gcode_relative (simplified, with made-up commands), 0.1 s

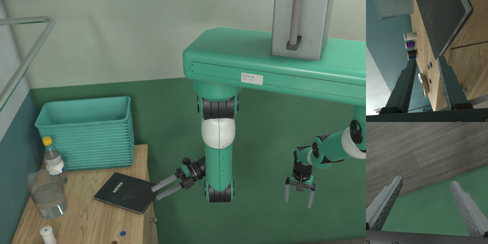R 336 -13 672, 0 0 -100, 0 100 0, 80. L 21 445 851, -69 67 -27, 19 -20 -96, 36. Base. Camera -865 -127 1858, 74 37 -56, 41 -91 -6

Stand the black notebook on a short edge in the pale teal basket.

T2 G91 G1 X2.6 Y-1.9 Z-11.3 A0.7 B1.1 C-2.8 S35.6
